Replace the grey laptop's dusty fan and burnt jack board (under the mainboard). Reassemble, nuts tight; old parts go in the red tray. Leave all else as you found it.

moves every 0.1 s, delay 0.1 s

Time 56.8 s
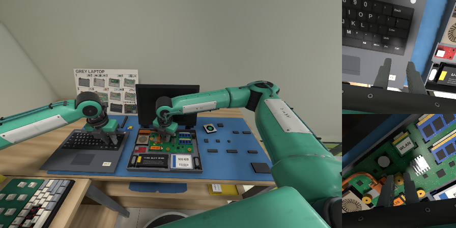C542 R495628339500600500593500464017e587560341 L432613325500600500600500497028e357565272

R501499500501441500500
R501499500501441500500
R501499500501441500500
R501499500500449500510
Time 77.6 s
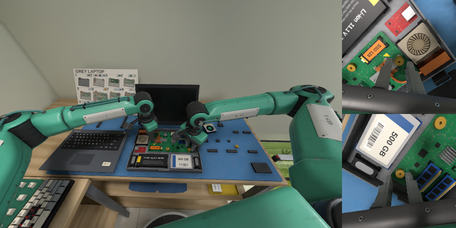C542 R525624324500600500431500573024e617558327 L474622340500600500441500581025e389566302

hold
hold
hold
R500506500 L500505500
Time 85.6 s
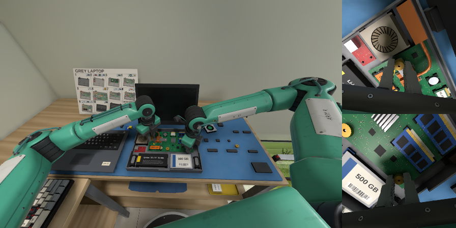C542 R525629325500600500557500582017e614551328 L474626341499600500567501574017e392586300

hold
R499500499500525500510e498499501 L499499500501525500510
R499500499500550500508 L499499500501550500508
R500499499500559501500 L499499500500559500500
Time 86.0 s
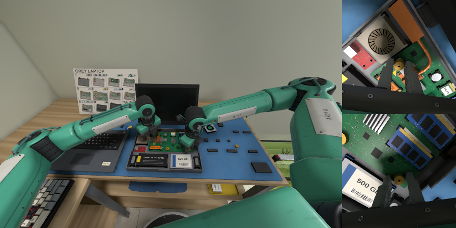C542 R525630325500600500575500566027e614551328 L474626341499600501583500556027e392586300

R500499499500559501500e502503499 L499500499500560500500e497488502
R500499499500559500500 L499499499501559500500
R499499499500559500500 L499499499500559500500
R500499498500559500500e501505500 L500499499500559500500
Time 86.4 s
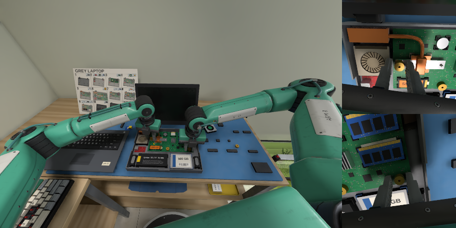C542 R525629325500600500598500482025e615552328 L474626341499600501595501470025e391581301

R500499499500559500500 L500499499501559500500
R500499499500559501500e500502500 L500499498501559500500e500490502
R499499499500559501500 L499499498500559501500
R499499499500559500500 L500499499500559500500
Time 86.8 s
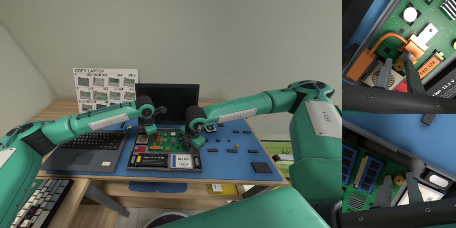C542 R525629325500600500547500412025e615554328 L474626341499600501536501407025e390577301

R500500499500559500500e501505500 L500500499500559500500
R500499499500559500500 L499499499501559500500e499491501
R500498499500559500500 L499498499501559500500
R499499499500559501500 L500499499500559500500
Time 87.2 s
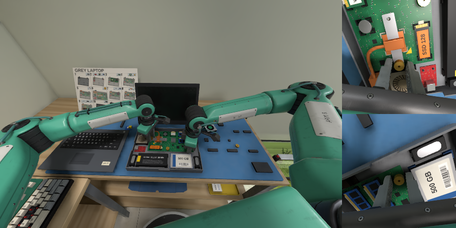C542 R525629325500600500461500408025e615555328 L474626341499600501449500414025e390574302

R499501499500559501500e499504500 L500501499500559500500
R499499499500559500500 L500499500501559500500
R499498499500559500500 L499498499501559500500
R500499499500559500500 L499499498500559500500e500492501
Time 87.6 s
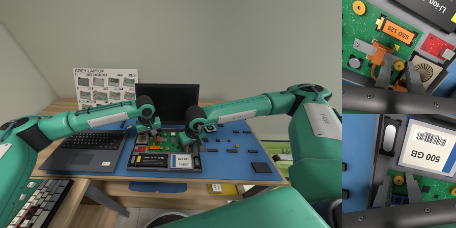C542 R525629325500600500404500473025e616557328 L474626341499600501401499486025e390571302

R500499499500551500475 L500499498500551500475
R500499499500509500500 L500499499500509500500
R499499499500465500500e497495501 L499499499500465500500
R499499499500445500500 L499499499500445500500
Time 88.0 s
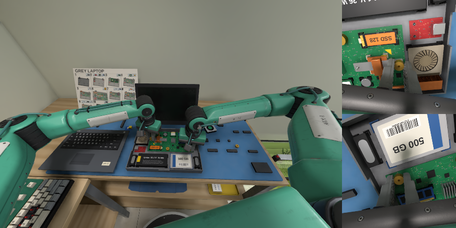C542 R525629325500600500401500511017e616559327 L474626341499600500403499523017e390569302

R499500499501441500500 L499499499500441500500
R499500499501441500500e497496501 L499499499500441500500
R499500499500441499500 L499499499500441500500
R499500499500441499500 L499499499500440500500
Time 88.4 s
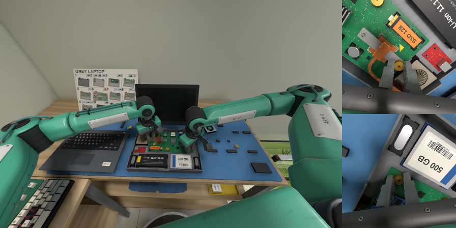C542 R525630325500600500429500430017e616558328 L474627341499600501420500440017e390573302

R500500499501441500500 L499499500500440500500
R500500499501441500500e499496500 L499499500500441500500e502505501
R500500499501441499500 L499500500500441500500
R499500499500441499500 L499500500500441500500
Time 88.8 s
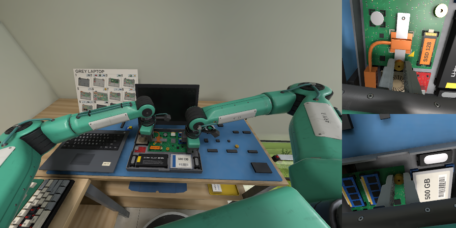C542 R525629325500600500510500401017e615555328 L474626341499600501498501400017e390575302

R499500499500440499500e497496502 L499500500500441500500
R499500499500440500500 L499500500500441499500
R499500499500441500500 L499500500500441499500e501507499
R499500499500441500500e500497500 L499500500500441500500
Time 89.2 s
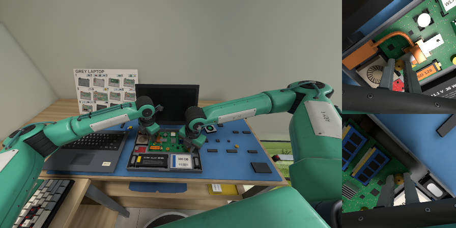C542 R525630325500600500584500446017e615554328 L474627341499600501577501436017e391579301

R499500499501441500500 L499500500500441500500
R499500499501441500500e497495501 L499500500500441499500
R499500499500441499500 L499500500500441499500
R499500499500441499500 L499500500500441500500
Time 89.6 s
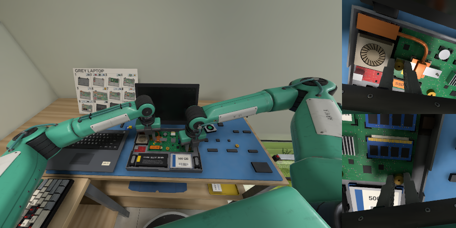C542 R525629325500600500595500532017e614552328 L474626341499600501598501520017e391582301

R499500499500449500510 L499500500500449500510
R499500499500491500508 L499500500500490500508e499500500
R500500499500535500500e500500500 L499500500500535500500
R500499499500555500500 L500498499501555500500
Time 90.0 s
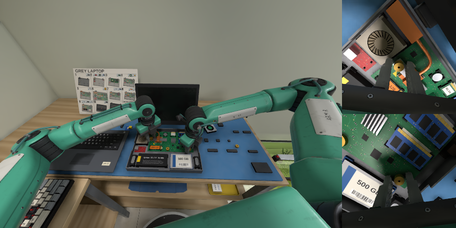C542 R525629325500600500576500565025e614552328 L474626341499600500583501555025e392585300

R500498499500559500500 L500498498501559500500
R500498499500560500500e501504500 L500499498500559500500
R500499499500560500500 L500500499500559500500
R499499499500559500500e500503501 L499499499500559500500e498490501
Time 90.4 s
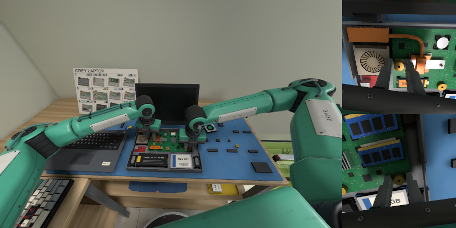C542 R525629325500600500598500482025e615552328 L474626341499600501595501470025e391581301

R499499499500559501500 L499499499500559500500
R499499499500559501500e499502500 L500499499500559500500
R500500498500559500500 L500499499501559500500
R500499499500559500500 L500499499501559500500
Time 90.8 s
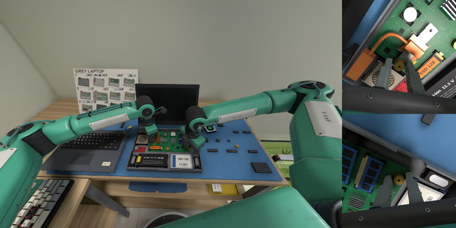C542 R525629325500600500547500412025e615554328 L474627341499600500536501407025e390577301

R499500499500559500500e499505501 L499500499500559500500
R499499499500559500500 L500499499500559500500
R500499499500559500500e500502500 L499499499501559500500
R500499499500559500500 L500500499501559500500e500492502
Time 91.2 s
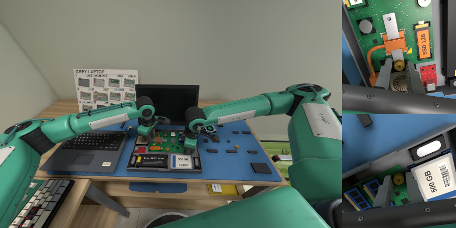C542 R525630325500600500460500408025e615557328 L474627341499600500450500414025e390575302

R499499499500559501500 L500499499500559500500
R499499499500559501500 L500498499500559500500
R500500499500559500500 L499499498501559500500
R500499499500559500500e500503500 L499499499501559500500
